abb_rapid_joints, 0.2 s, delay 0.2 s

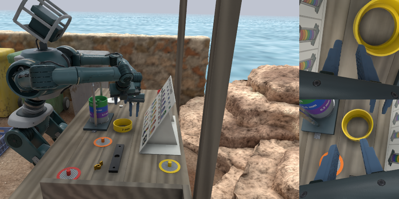R joints 114 49 -114 91 -40 75 -78, 461 -166 205, -19 55 -82, 94 34 0, 36. L joints 90 14 -98 76 -80 69 -30, 508 -26 70, -2 -26 -96, -100 1 1, 25. Torso joints 300. Base. Camera 645 -1167 613, -4 93 -37, 100 5 2
T_ROB_R: MoveAbsJ [114.2,48.5,-114.0,90.9,-39.8,74.7,-77.9], vmax, fine, tool0;
T_ROB_R: g_MoveTo 35.6;
T_ROB_L: MoveAbsJ [89.6,13.8,-97.7,76.3,-80.2,69.4,-30.2], vmax, fine, tool0;
T_ROB_L: g_MoveTo 24.6;
Set_torso [300.5];
Set_base [0.0,0.0,0.0];

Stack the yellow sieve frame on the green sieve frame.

T_ROB_R: MoveAbsJ [113.8,58.9,-119.2,88.9,-44.9,60.0,-61.8], vmax, fine, tool0;
T_ROB_L: MoveAbsJ [89.3,6.7,-97.6,72.1,-81.0,68.9,-25.9], vmax, fine, tool0;
Set_base [-0.1,0.0,0.0];
